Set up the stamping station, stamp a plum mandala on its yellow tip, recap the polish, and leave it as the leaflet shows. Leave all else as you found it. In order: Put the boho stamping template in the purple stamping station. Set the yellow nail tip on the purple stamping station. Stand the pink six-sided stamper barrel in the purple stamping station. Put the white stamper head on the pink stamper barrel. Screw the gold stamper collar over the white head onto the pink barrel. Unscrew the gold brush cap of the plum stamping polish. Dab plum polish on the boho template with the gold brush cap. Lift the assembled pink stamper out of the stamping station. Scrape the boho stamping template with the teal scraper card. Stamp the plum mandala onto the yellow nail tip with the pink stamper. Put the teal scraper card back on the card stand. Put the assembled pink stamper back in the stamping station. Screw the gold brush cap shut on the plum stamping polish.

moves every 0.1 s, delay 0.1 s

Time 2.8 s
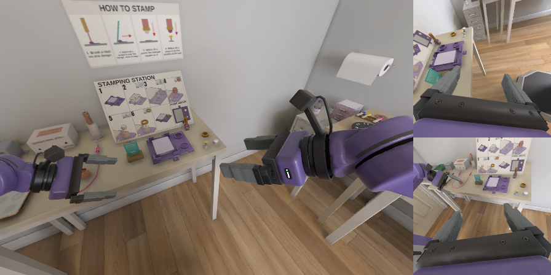C539 R516560306430551550560504580094e629557250 L432594318570557543528534410094e368592219

hold
R500498500 L500498500
R500494500e500494500 L500494500e500494500
R500487500e500487500 L500487500e500487500
R500480500e500480500 L500480500e500480500
R500475499e500476500 L500475500e500476500
R500469500e499472500 L500469500e500473501
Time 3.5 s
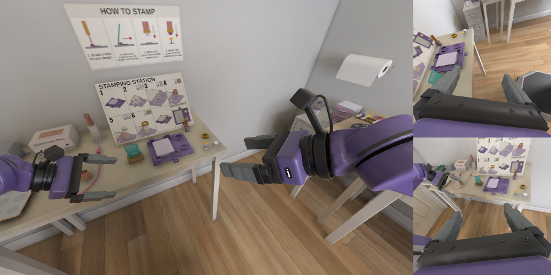C539 R516560307430551550560504580094e629557250 L432594318570557543528534410094e368592219

R500469500e499472500 L500469500e499472501
R500472500e500474500 L500472500e500475501
R500475500e500476500 L500475500e500475500
R500477500e500477500 L500477500e500477500
R500478500e500478500 L500478500e500477499
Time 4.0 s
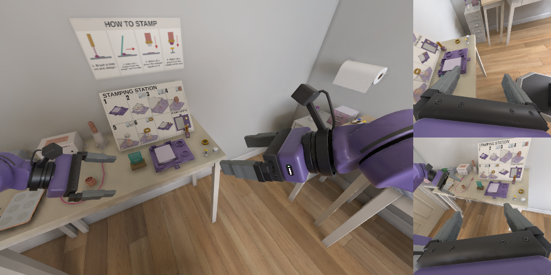C539 R516558306430551550560504580094e628556250 L432593318570557543528534410094e368591220

R500478500e500478500 L500478500e500478500
R500478500e500478500 L500478500e500478500
R500478500e500478500 L500478500e500478500
R500479500e500478500 L500479500e500478500
R500477500e500477500 L500478500e500478500
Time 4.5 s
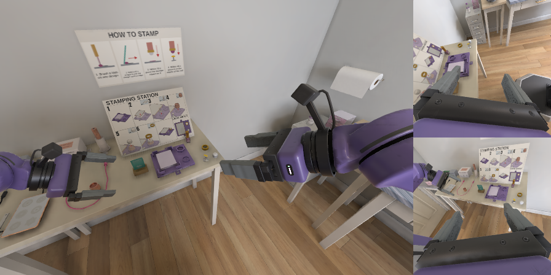C539 R516558306430551550560504580094e628556250 L432592318570557543528534410094e368591220

R500478500e501478500 L500478500e500478499
R500476500e500477500 L500476500e500477500
R500478500e501478500 L500477500e500477500
R501477500e500477500 L500477500e500477500
R501477500e500476500 L500477500e500476500
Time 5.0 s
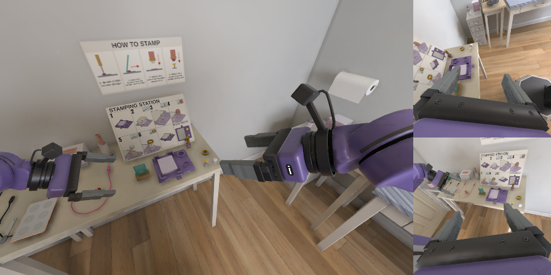C539 R516558306430551550560504580094e628556250 L432592318570557543528534410094e368591220

R500478500e501476499 L500477500e500476499
R500482500e501478499 L501482499e501478498
R500489500e501486500 L500489499e501485498
hold
L500499500
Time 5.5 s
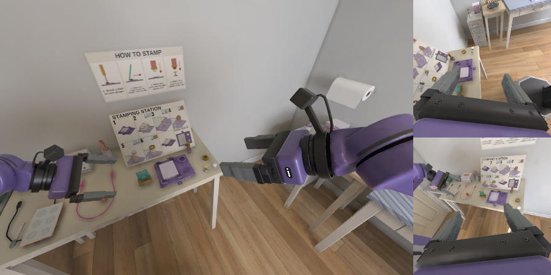C539 R516560307430551550560504580094e629557250 L432594318570557543528534410094e368592219

R500499500
hold
hold
hold
L501499500
L503497501501501498500
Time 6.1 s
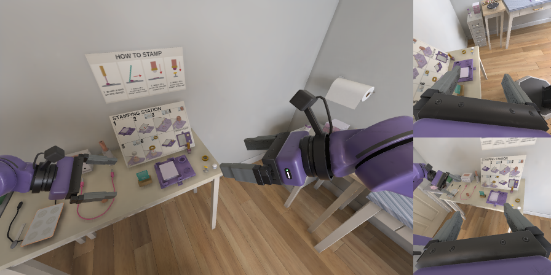C539 R516560306430551550560504580094e629557250 L432595318570557543528534410094e368592219

L508493502502502496500
L514488503503503493500e498495502
L520481504505503489500e498491503
L524475506507504486500e497489503
L528470508508503483500e498488508
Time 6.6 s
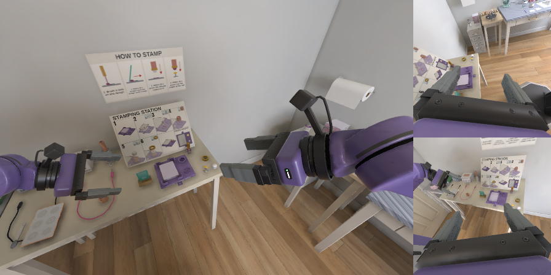C539 R516560306430551550560504580094e629557250 L437590319576548543528535411094e368590220

L529465511509502480500e497487508
L527462516509499478500e498487512
L524461521509496476500e498485514
L519462528508492476500e498485516
L513467534506487476500e498485518
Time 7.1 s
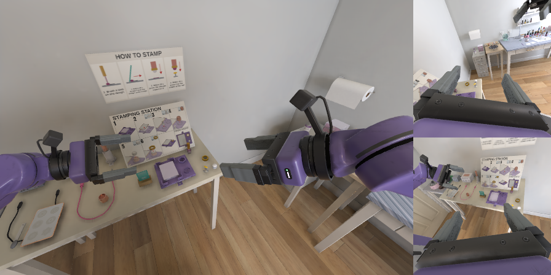C539 R516560306430551550560504580094e629557250 L449574325586516548539537416094e366584225

L505475541503482478500e499486519
L499488545499477481500
L493504548494474486500
L490522548488472491500
Re500500500 L488540544482471497500e503493526
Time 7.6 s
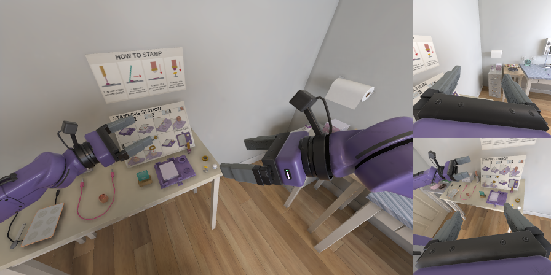C539 R516560306430551550560504580094e629557250 L450568344569494572571521433094e366578234

L488558536477472502500e504496527
L490575525471475507500e504500528
L492584510467480511500e506500526
L492587496464484513500e506500524
L490585482463486512500e505502519
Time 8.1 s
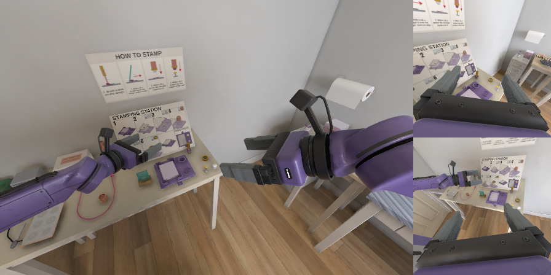C539 R516560306430551550560504580094e629557250 L446596356538529588591506459094e368576245

L486578472463486510500e504503515
L484568464464487508500e503504510
L484558460466489507500e502504507
L487548459470492506500e502503506
L490539461474494506500e502503505
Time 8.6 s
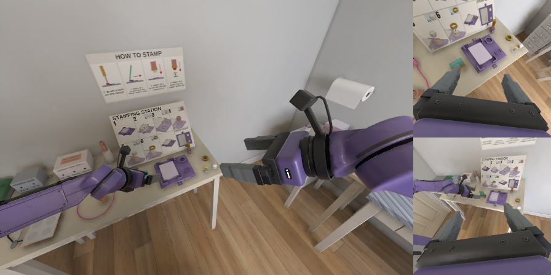C539 R516560306430551550560504580094e629557250 L440627343516575564597501475094e369577251

L493529466478495505500e502501505
L495521472482496503500e501501504
L497513481488498502500e501500503
L498507489493499501500e501500502
Le501500501
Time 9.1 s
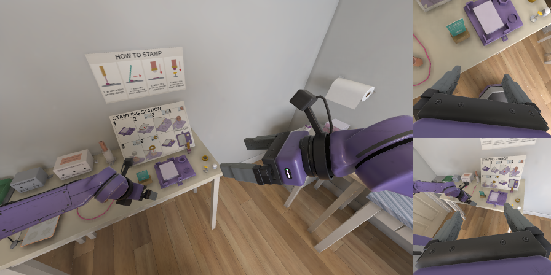C539 R516560306430551550560504580094e629557250 L437638330508591541598500480094e370578252

hold
L500500500
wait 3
R497500498496501503500
R493500496490502509500
R488499493481503517500
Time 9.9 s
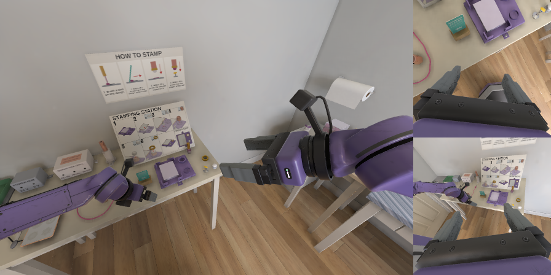C539 R515560306429551549561507579094e629557250 L437639329508591540598500480094e370578253

R484497490471504524500
R481492489461506531500
R479487489451509538500
R479480493441511544500e501510506
R483473500431513549500e501512507
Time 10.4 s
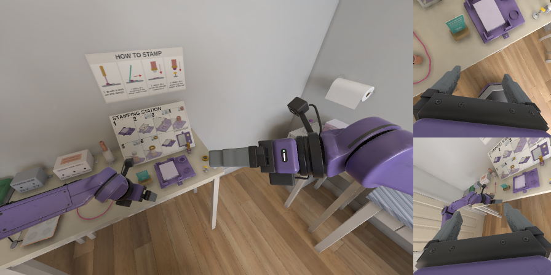C539 R507557302413539532550569552094e629558251 L437639329508591540598500480094e370578252

R489468512422514552500e501514509
R498467527414515556500
R509470543407515559500
R522479560402516563500
R534495575400518566500
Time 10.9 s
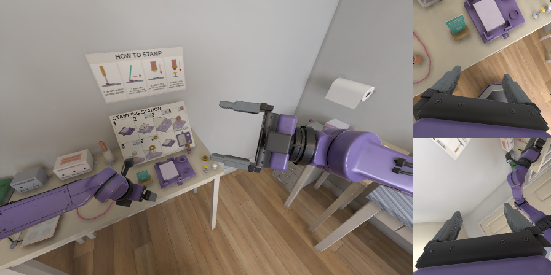C539 R505544311405496531476572435094e629563254 L437639329508591540598500480094e370578252

R546518584399520569500e501515505
R556543586400523571500
R562568579404527573500
R565591565409532572500
R565609546415538569500
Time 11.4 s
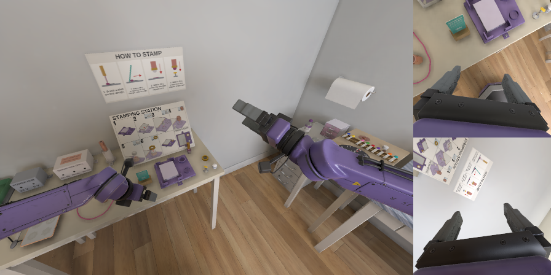C539 R527558347438493578464414464094e629569256 L437638329508591540598500480094e370578252

R561619524421543564500
R554620501427547557500
R546615481434549549500e501512502
R538603466441549540500e500513502
R531589457449546532500
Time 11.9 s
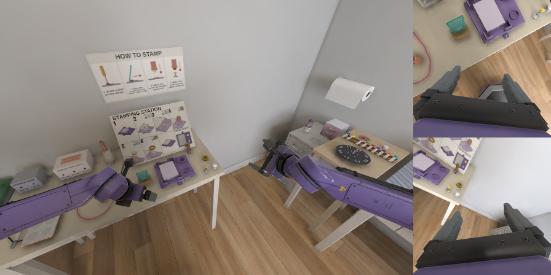C539 R551608352476555580560443557094e630574256 L437639329508591540598500480094e370578252

R524573454456541524500
R517556456464535517500
R511540462472528511500
R507526472480519506500
R504514484488511503500
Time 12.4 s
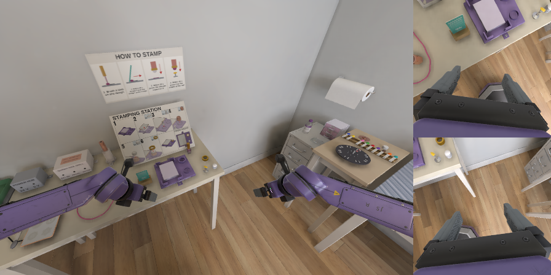C539 R560636334490588546596496528094e630578256 L437639329508591540598500480094e370578252

R502506493
hold
R500500500500500500500
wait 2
L501499503499504500500
R499500500 L503499506499510501500
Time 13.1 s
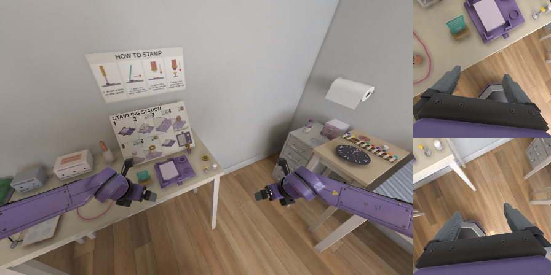C539 R561639331491591539598500522094e630578256 L437639329508591540598500480094e370578252

R492499501500498500500 L505498513498520501500
R483499502499495500500 L507498517497528501500
R467498504497491499500 L509497522496534501500
R453497506496487499500 L509498524496538502500
R442497507495485498500e472499550 L509498524497539503500
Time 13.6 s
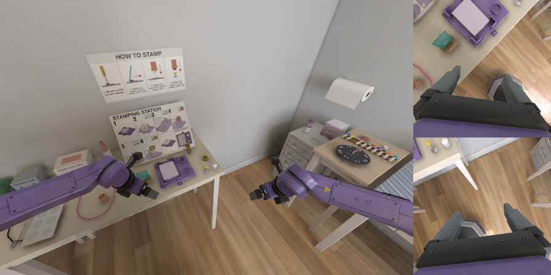C539 R553638332489592537596500529094e628578261 L440638336519593531585500447094e371577257

R437497507496483498500 L508498524497540503460e517499531
R436498506496483498500 L509498524498540503460
R436498506496483498460 L508499523498540504460
R436498507495483498460 L508499523499540504460
R436499507496483498460 L507499524499540504500
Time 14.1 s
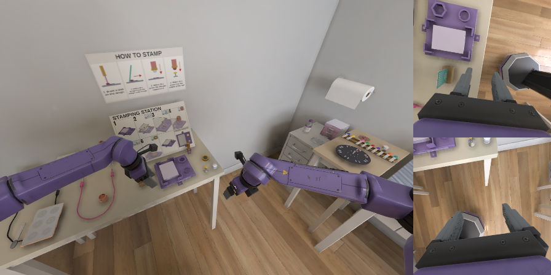C539 R526637335484595527586499552073e613576283 L443637347528595512539500408030e379576271

R437499507496483498460 L506499525500540504500
R437499507496483497466 L506499524500540505500
R438499507497483497500 L506499524501540505500
R438499507497483497500 L506499525501539505500
R439500507497484497500 L505500526502538504500
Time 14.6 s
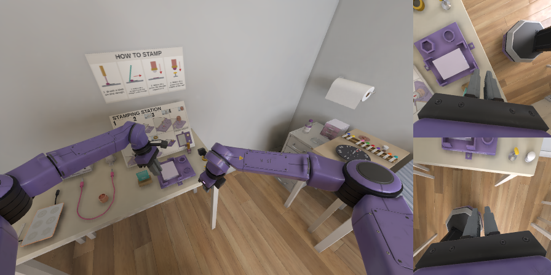C539 R498637338483597516569500572014e588574298 L446637357523597495480500402014e393573285

R443500507498486498500 L506500526502535504500
R454500506499491498500 L506500526502525502500
R469500505500495500500 L506499523
R484499503 L504499515501504500500
hold
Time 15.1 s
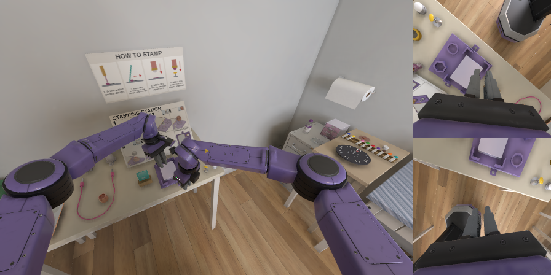C539 R477637340485598510557500582014e564574303 L449637368516598489444500417014e411572296

L501500502
R500500500
hold
hold
B502500505
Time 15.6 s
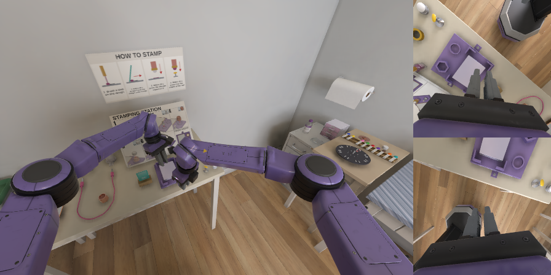C539 R476637340484598511557500582014e563574303 L449637370516598489443500418014e413573297

B506500514
B512500525
L498501501 B516501536
R498501502 L497501501 B521501545
B525501554
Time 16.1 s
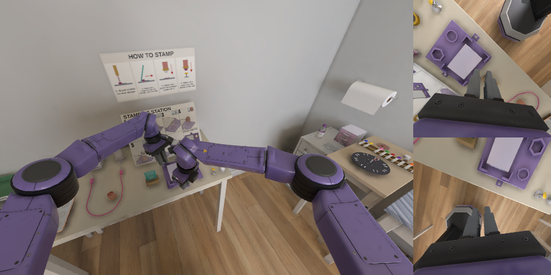C539 R476637340484598511557500582014e564574301 L449637370516598489443500418014e414573297

B528501560
R499500500 L499500500 B531502569
B534502575
B537503579
B538503582
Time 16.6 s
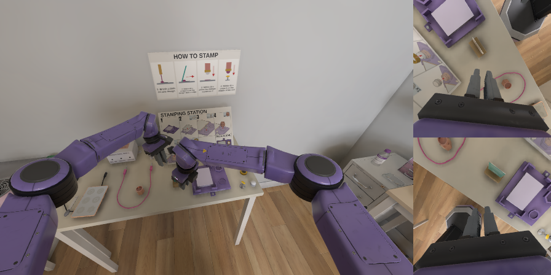C539 R476637340484598511557500582014e565574300 L448637369516598489443500418014e414572297

B539503585
R499500499 L499500499 B539503584
B539503584
B538503583
B537503580
